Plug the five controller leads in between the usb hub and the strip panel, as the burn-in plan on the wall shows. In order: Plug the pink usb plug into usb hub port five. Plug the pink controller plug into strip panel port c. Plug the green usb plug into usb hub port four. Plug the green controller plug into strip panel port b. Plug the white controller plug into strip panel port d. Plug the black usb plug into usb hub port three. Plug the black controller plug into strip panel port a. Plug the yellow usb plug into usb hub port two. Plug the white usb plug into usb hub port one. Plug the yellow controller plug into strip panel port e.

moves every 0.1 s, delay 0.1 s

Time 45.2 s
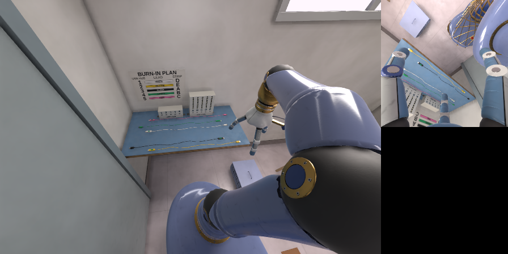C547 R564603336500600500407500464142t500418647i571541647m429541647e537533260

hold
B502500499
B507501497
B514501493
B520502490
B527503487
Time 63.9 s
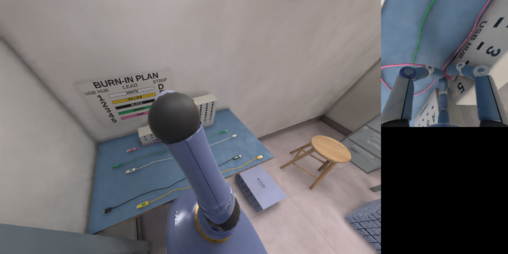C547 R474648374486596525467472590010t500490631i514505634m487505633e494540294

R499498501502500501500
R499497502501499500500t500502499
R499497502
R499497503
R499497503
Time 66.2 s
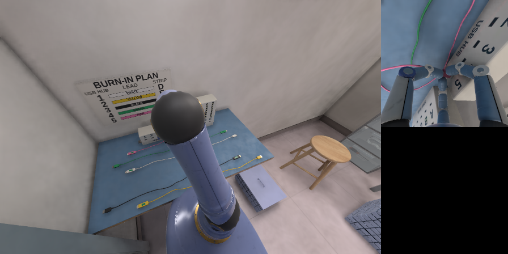C547 R474647375485595526466470589011t500489631i514503634m486504633e495539294

R498499504506500502500
R497498505507500503500
R497498505507500503500
R497498505506500503500
R498498505506500502500t500504500i503503503m497503503
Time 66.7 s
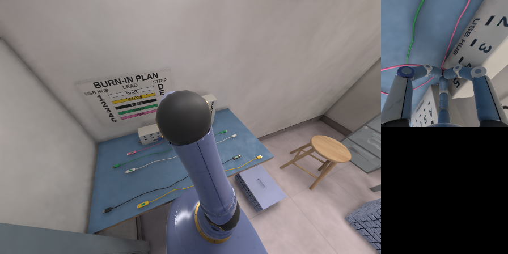C547 R473646376482592535467461586004t500485633i507503630m492503630e498538292

R498498505505500501500t500505499
R498498505504500501500t500507497
R498498506503500502500t500509496
Rt500510495
Rt500512494
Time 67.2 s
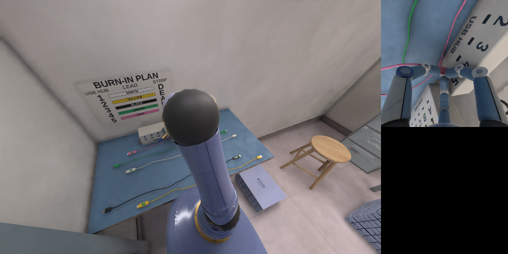C547 R473645376479589541469454583011t500482636i509505633m490505632e501536292

R498500504501500500500t500512494
R498500504t500511494i501501500
Rt500510493m500503501
Rt500510493
Rt500510493
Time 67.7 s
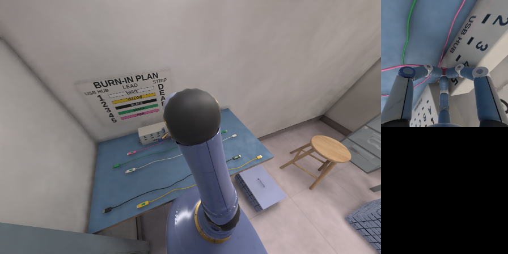C547 R473645376479588542469454583008t500486634i510506633m490505632e501536291

hold
Rt500510494
Rt500509494m499503501
R498499503t500503495i505503500m493506501
R499499500t500496497i509506500m487510501
R501498497t500491500i509506501m486511501
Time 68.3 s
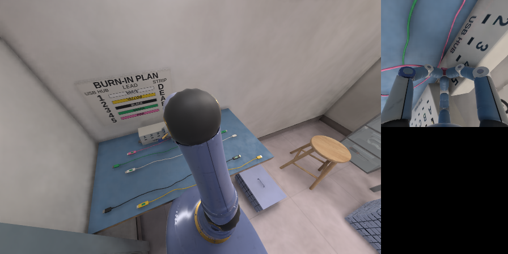C547 R473645376479588542469453583007t500490630i511506632m489505632e502536291

R503496494t500489503i508506501m488511501
R504492491t500493503i506505501
R504487489t500496502i502501500m501499500
R502486485500497499500t500498501i499499500m505495500
R498488480499493498500
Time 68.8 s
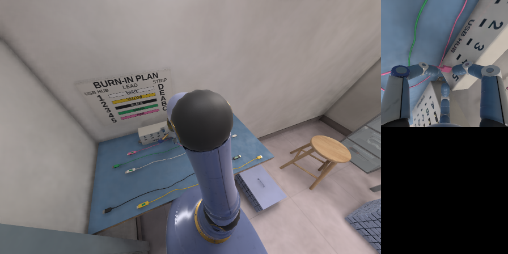C547 R474642372479588542469453582035t500478632i522513633m475516633e506534286

R494490478498489496500
R491491479498486494500
R489492480498484494500
R487493480498483494500
R484494482497482494500
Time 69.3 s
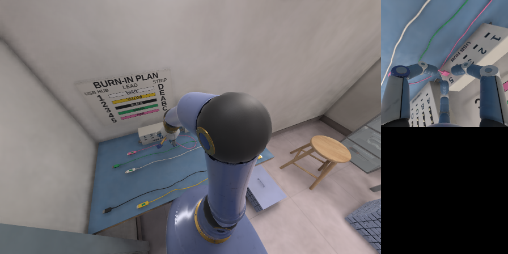C547 R471636361477591535449458575030t500477632i520511633m480512633e516532281

R480495484497482494500
R478497486497482494500
R478498487497482494500
R477498489498483494500e478503498
R476499491498483495500
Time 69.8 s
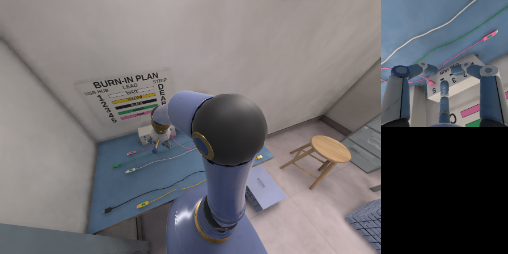C547 R460634353478595524422468555030t500477632i520511633m480512633e513532280

R475500492497482495500
R476501493497482494500
R476501494498483494500
R475501496498483495500
R474502498498483495500
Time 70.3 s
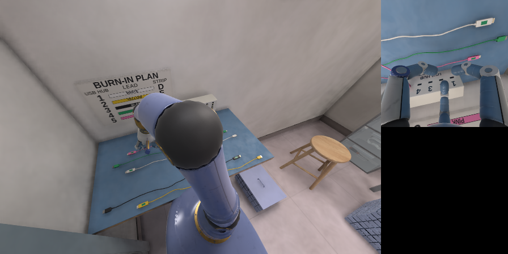C547 R447634348483598513406480528030t500477632i520511633m480512633e499535281

R474504500498483494500
R475505503498482494500
R475505506497482495500
R476506509497483495500
R477507510498483495500
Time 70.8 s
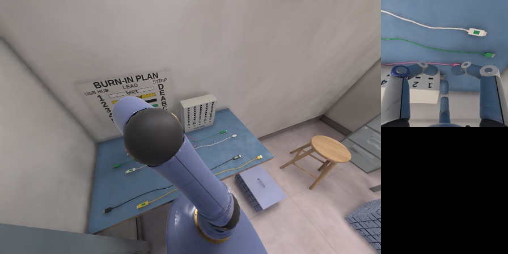C547 R433636348491599505400491496030t500477632i520511633m480512633e484542286

R479507511498484495500e475521513
R482506511498485496500
R487505508499490497500
R495502504500496499500
hold
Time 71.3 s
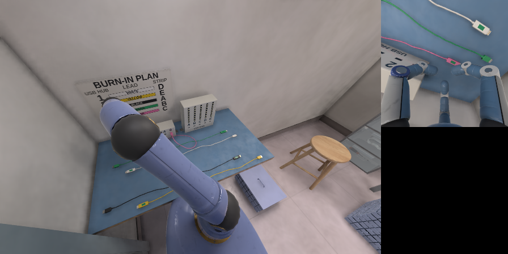C547 R424640353500600500405500469030t500477632i520511633m480512633e472553293

hold
R500501499i499500500
R498509497500499500500i498499499m502499499
R496518495500498500500t500502499i495497498m504497498
R496525495500497500500t500500499i499499500m501499500
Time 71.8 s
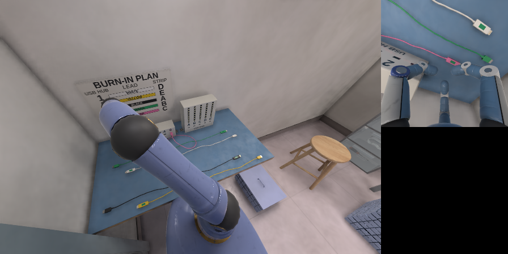C547 R423641353500600500405500468029t500477632i519511633m480511633e472553294

R496527495500497500500t500502499i497498499m503498499
R498525497t500501501i502501501m499501501
R499520499
R500514499t500500501i502501501m499501501
R500510500t500502500i498499500m502499500
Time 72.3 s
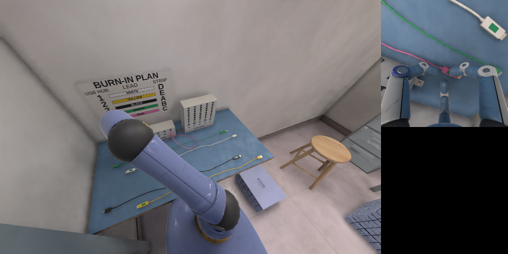C547 R421654351500600500406500465025t500479632i518510632m482510632e468557295

R501504500t500505500i496498500m504498500
R501501501t500505500i496498500m504498500
R501499501t500504500i496498500m504498500
R501500501t500504500i496498500m504497500
R502500500t500504500i499500500m500499500
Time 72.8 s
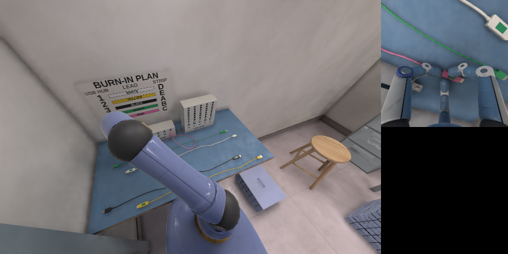C547 R421657351500600500406500465016t500484633i514508633m486508633e467558295

R502500500t500501499i496498498m503498498
Rt500503498i493496496m507497496
R501499501t500503497i492495495m509496495
R502499501
hold
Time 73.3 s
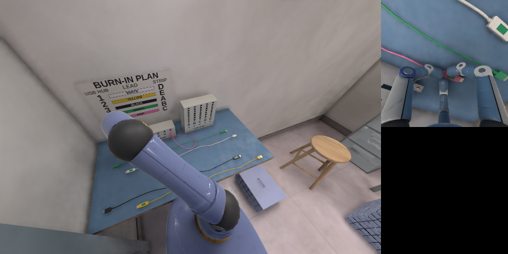C547 R422657352500600500406500465012t500489631i514505633m486506633e468558295

R501499500
R500497500
R500493500
R500490500
R500488500e502496495
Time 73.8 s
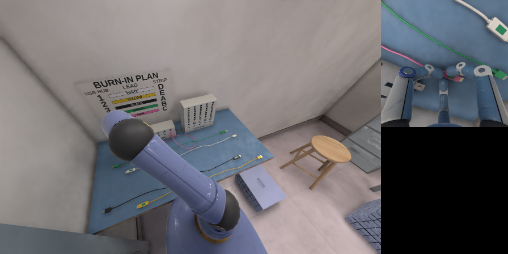C547 R422655352500600500406500465011t500489631i514505633m486506633e468557295

R500487500e502496495
R500491500e502497497
Re501499499
hold
hold
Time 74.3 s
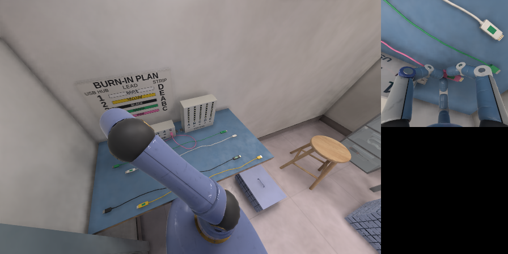C547 R422651352500600500406500465011t500489631i514505633m486506633e469556294

R505494493
R511487485500501500500
R517482478500506501500
R521480476500512501500
R528479479500517500500
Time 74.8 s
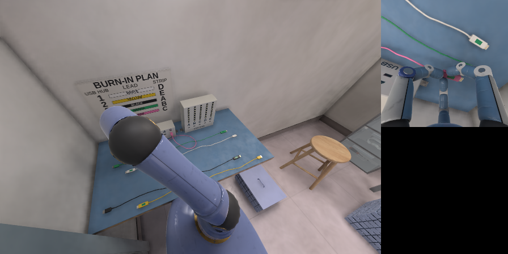C547 R428645345499600500404499471011t500489631i514505633m486506633e474550289

R534482486500518500500
R539488498500519500500
R541494508500519500500e521489496
R541497514500519500500e516493499
R541499516500519500500
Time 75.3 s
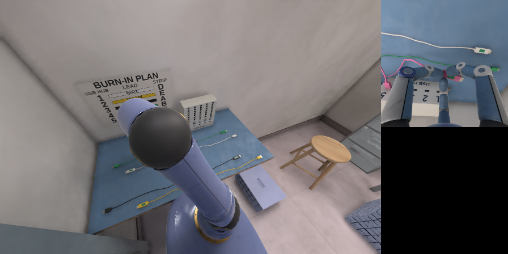C547 R447639342497600501400497504011t500489631i514505633m486506633e489539283

R541500518500519500500
R541500518500519500500
R540500517500519500500
R540500517500519500500
R540499518500519500500t500501500
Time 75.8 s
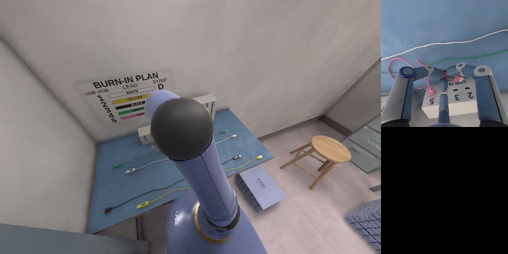C547 R469639352496600502408496539011t500489630i514505633m486506633e498536285

R540499517500518500500
R540500517500518500500e503500505
R539500517500519500500
R539500518500519500500t500502499
R540500518501519500500
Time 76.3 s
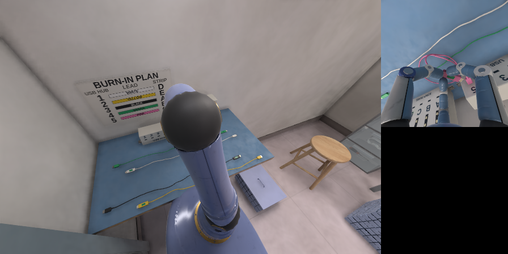C547 R490639361496600503427495568011t500489631i514505633m486505633e501536288

R540500517501519500500i491499495
R540500517500519500500i491498495
R540500518500519501500e495506517
R539501518501518501500
R536504519501517500500
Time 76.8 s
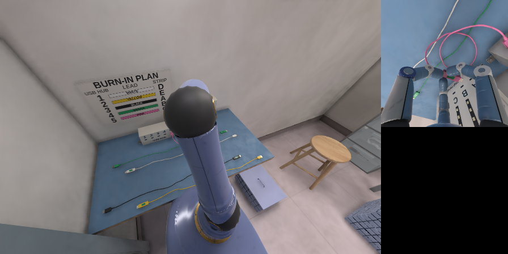C547 R512639370495600505455494589011t500489631i514505633m486505633e501538295

R532507522500515500500
R520511522500509500500
R509515520
R501514515
R498511511
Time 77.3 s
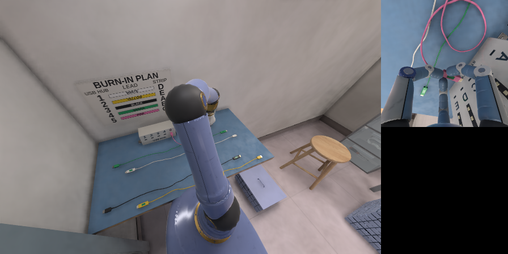C547 R524644381496600505471494596011t500489631i514505633m486505633e498544309

R498505505
Rm509498495
hold
R500500500
R500500501
R498501504501498498500
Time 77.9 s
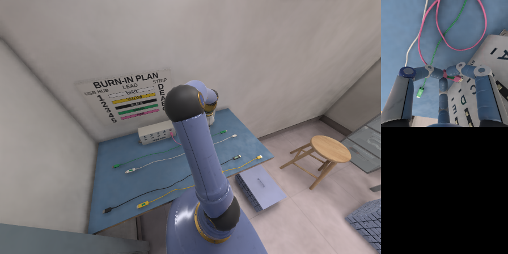C547 R523646383496600506471493595011t500489631i514505633m486505633e497546313

R496503508502496497500t500502499
R495503509501496497500
R497501507500497498500
R498500505
R499500504501500500500
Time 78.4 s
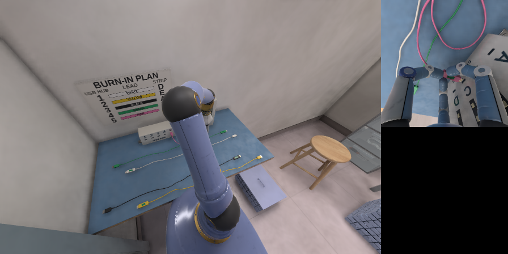C547 R521647386500600507466493594011t500489631i514505633m486505633e495548314

R499499503504500501500
R499499502506500502500
R500499501506500502500m509498495
R500499502506500502500
R499498502505500502500
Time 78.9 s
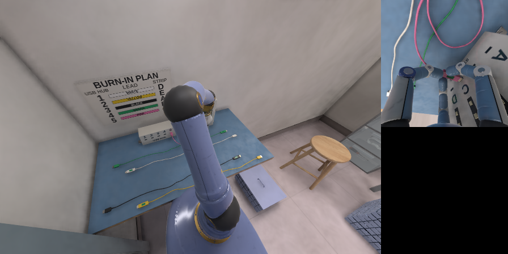C547 R521647388498599513466487593011t500489631i514504633m486505633e497546312

R499498502504500502500e501497496
R499499502503500501500
R499499503503500501500
hold
hold
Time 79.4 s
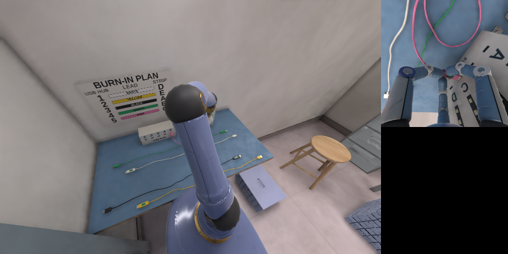C547 R521647388495598520466480592011t500488631i514503633m486504633e498544310

hold
R498499503501500501500t500506497i488498493m512497493
R497498505502500501500t500507496i487497492m513497492
R497498506
R497499507502500500500
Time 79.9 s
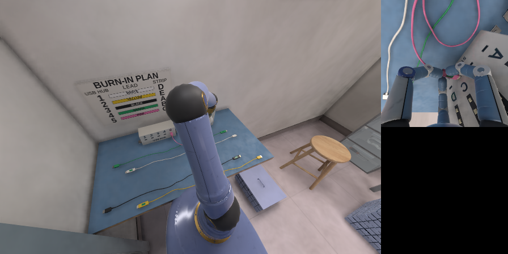C547 R520647388494598521466478592011t500487632i514503633m486503633e499544310

R497499507502500501500
R497499507502500501500t500507496
hold
Ri488499493m512498492
hold
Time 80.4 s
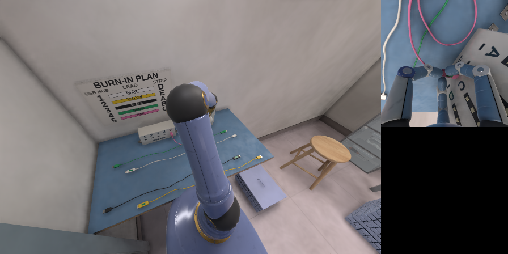C547 R520647390494597523467476591011t500487632i514502633m486503633e499544310

hold
R499499501t500505497i490498494m510498493
R501498498t500499499i497502497m503502496
R502497494t500492501i504506499m496506499
R503494491t500489502i507507500m494507500
R504490490i507507501m493506501
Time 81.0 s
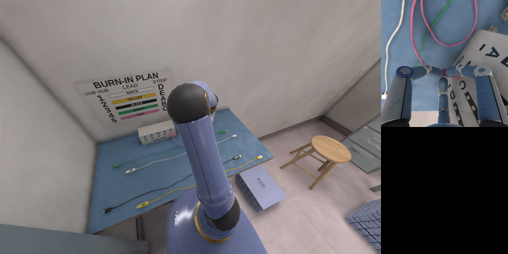C547 R521646388494597523467476591016t500483632i514506631m486506631e500543308

R503486489
R494486484500499500500t500499500i501502500m499502500
R483488480500497499500
R474488476499491498500
R468488474498486498500
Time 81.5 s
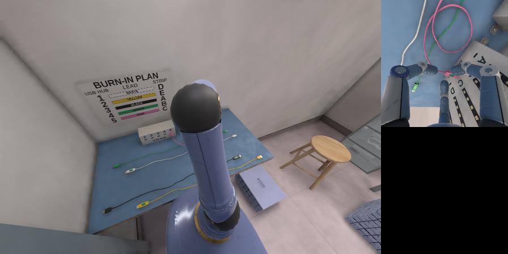C547 R517639379493597524463475590029t500477633i520511632m481511632e504538298

R462489472498483498500
R458491473498481497500e513493477
R455494476498481497500e506497484
R453497479498481498500
R452498480498481498500
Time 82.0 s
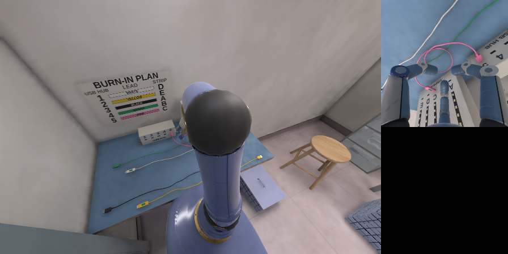C547 R495635366492598519435480574029t500477633i520511632m481511632e510533285

R452499481497482498500
R452500481498482498500
R452500481498481498500
R453500481498481498500
R452500482498481498500e476506497
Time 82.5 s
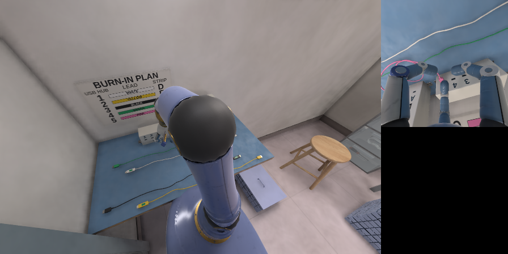C547 R468634355491599512413487548029t500477633i520511632m481511632e505534282

R452500482498481499500e474508497
R451500482498481499500
R452500482498482498500
R452501481498482498500
R452503482498481498500
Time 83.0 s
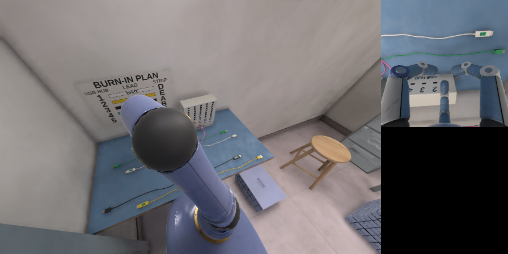C547 R442634345493600506401492515029t500477633i520511632m481511632e491538281

R453505483498481498500
R453506483498482499500
R456507484498483499500e473518501
R462508487499485499500e475518501
R467508489499487499500e479516502
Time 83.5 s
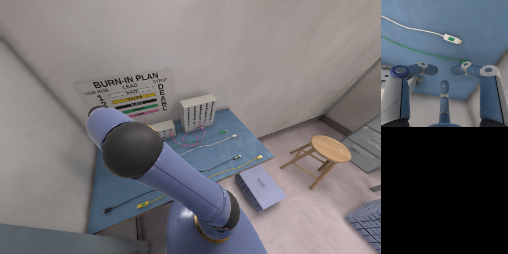C547 R416638336497600501402497479029t500477633i520511632m481511632e474549282

R474506491499490500500e484513503
R480505493499493500500
R489502496500496501500
hold
hold
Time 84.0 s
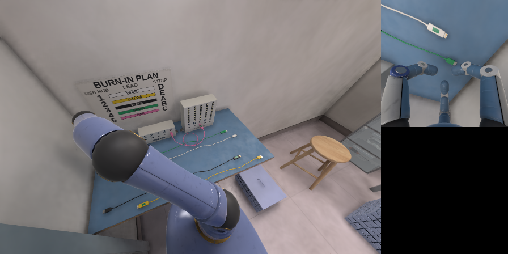C547 R407640332498600500405498468029t500477633i520511632m481511632e468554283

hold
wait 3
R500500501
hold
hold
hold
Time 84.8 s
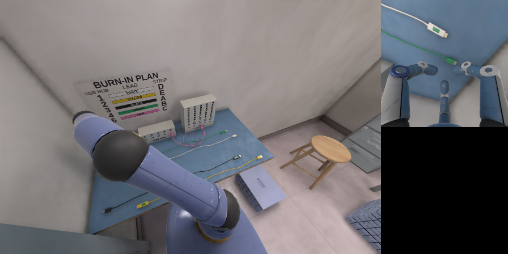C547 R407640333497600500405497468029t500477633i520511632m481511632e469553283

R498509498500499500500t500502500i499499500m501499500
R495519496500497500500t500504498i496498498m504498498
R494526496500497500500t500501500i499500500m501499500
R495528497500497500500t500503499i497499499m503498499
R497525498t500499501i501500501m499501501
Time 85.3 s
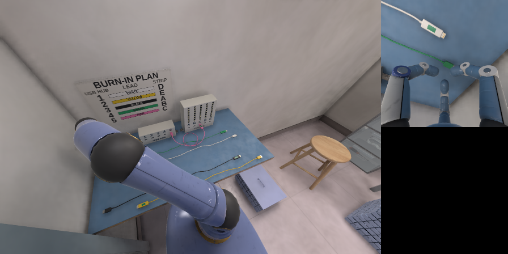C547 R405649331498600500406498465024t500479632i518510632m483510632e466556284

R499521498i501500501m499501501
R500515499
R500510500t500503500i498499500m502499500
Rt500505500i496498500m504497500
R501501500t500505500i496498500
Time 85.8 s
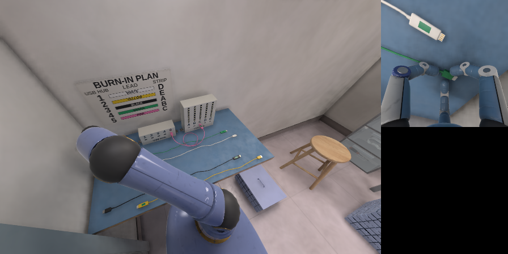C547 R404657331498600500407498464023t500481632i517510632m483510632e463560285

R502500500t500504500i496498500m504498500
Rt500504500i496498500m504498500
R501500501t500504500i500501500m501500500
R501500501t500501499i497498498m503498498
R502500500t500503498i493496496m507496496
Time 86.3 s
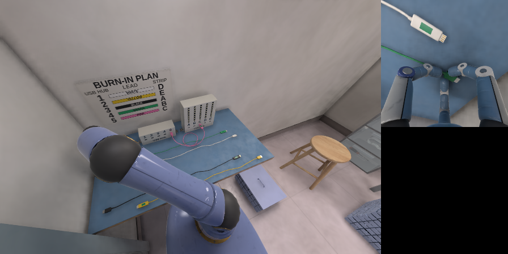C547 R405658331497600500407497464015t500486633i515509633m486508633e463559285

Rt500504497i491495495m508495495
R501500501t500503498
R501500501m509498495
R501498500t500501500
R500496500t500501500
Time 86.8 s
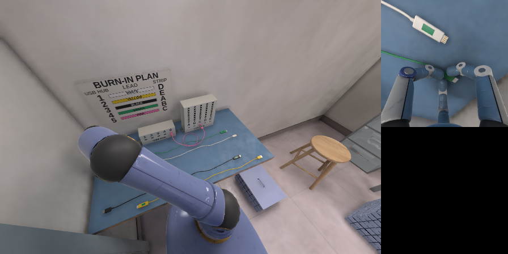C547 R405658331497600500407497464010t500490630i514505633m486504633e463559285

R500493500
R500490500e501498497
R500487500e502497497
R500487501e503497498
R501491501
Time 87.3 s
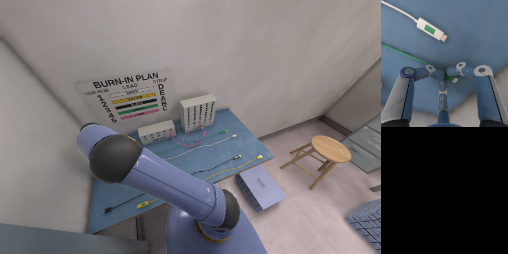C547 R405653331497600500407497464010t500491630i514505633m486504633e464558284

hold
R500500500
hold
hold
hold
R505491501500501500500
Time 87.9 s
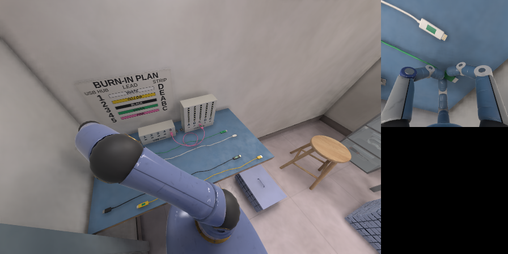C547 R405651331497600500407497464010t500491630i514505633m486504633e465557284

R510482501500503500500
R515478503501509501500
R519480505501515501500
R522485507501518501500
R525489509502518501500
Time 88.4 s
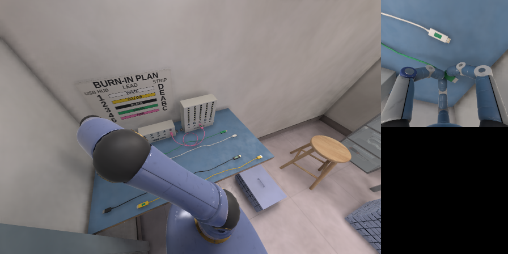C547 R411643333496600501403496476010t500491630i514505633m486504633e471551282

R526494511502518500500
R526497511502518500500
R526499512502518501500e510492494
R527499512502518501500
R526499511502518501500
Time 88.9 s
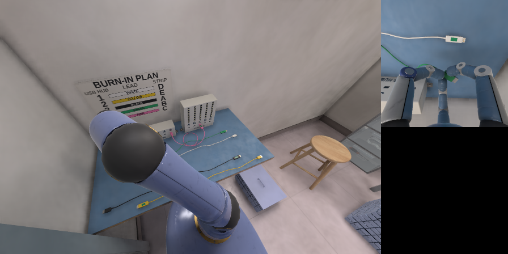C547 R425640339495600506401494510010t500491630i514505633m486504633e479545279

R526500512502518501500
R526500511502518501500
R526500512502518501500
R526500512502519501500
R527500512502518500500
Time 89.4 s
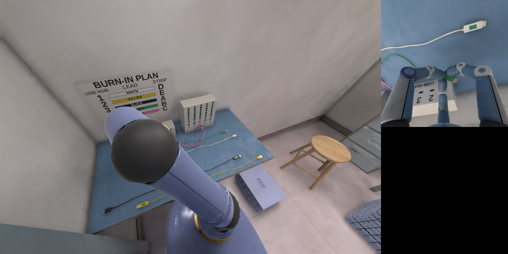C547 R439640345494599511410490542010t500491630i514505633m486504633e484541278

R526500511502518500500e504497496
R526499511502518501500e504498496
R526499512502518501500
R527500513502518501500
R526501513502518501500
